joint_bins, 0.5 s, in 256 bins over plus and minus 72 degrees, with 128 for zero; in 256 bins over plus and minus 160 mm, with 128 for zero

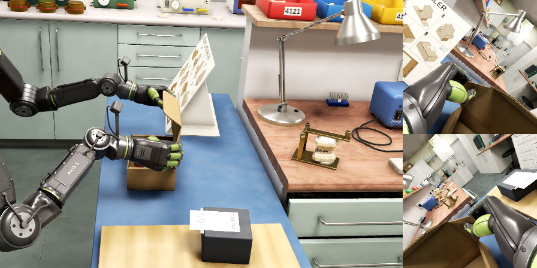R joints 21 29 -41 115 -25 -59 139, 564 -123 160, 77 58 -27, 60 -80 0, 0, tips 15 37 124, 21 52 124, 4 53 125, -13 59 121, -28 50 110. L joints 22 25 -19 98 31 -33 81, 621 142 160, 48 -83 -28, -86 -51 0, 1, tips 15 -37 124, 20 -52 124, 4 -53 125, -12 -57 121, -28 -54 109. Torso joints 440. Base. Camera 240 -1293 778, 29 86 -43, 96 -28 8

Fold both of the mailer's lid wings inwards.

120 104 123 124 89 107 138 0 128 129 128 128 128 128 128 128 128 128 128 128 129 127 128 108 98 141 145 75 123 148 0 128 129 128 128 128 128 128 129 127 128 129 128 128 128 128 128 128 128 128
